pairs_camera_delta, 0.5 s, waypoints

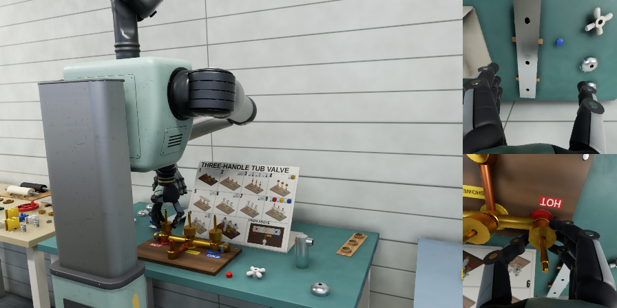R -229 249 1364, 0 98 18, -97 -5 25, 39, tips 0 -25 145, 23 24 146, 0 31 148, -23 20 145. L -270 153 1618, 4 98 18, -85 -6 52, 126, tips 0 76 145, 23 -73 146, 0 -74 147, -23 -75 147. Base. Camera 545, -4 -99 -17

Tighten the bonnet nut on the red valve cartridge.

R: position x=+0 y=+1 z=-5 rotation rx=+1.7 ry=+49.6 rz=+7.9 grip=+1 thumb thumb_x=+0 thumb_y=-1 thumb_z=+1 index index_x=+0 index_y=+1 index_z=+0 middle middle_x=+0 middle_y=+1 middle_z=+0 ring ring_x=+0 ring_y=+0 ring_z=+0 | L: position x=+0 y=+0 z=+0 rotation rx=+0.0 ry=+0.0 rz=+0.1 thumb thumb_x=+0 thumb_y=-1 thumb_z=+1 index index_x=+0 index_y=+0 index_z=+0 middle middle_x=+0 middle_y=+0 middle_z=+1 ring ring_x=+0 ring_y=+0 ring_z=+0 | base forward=+0 left=+0 turn_left=+0.0
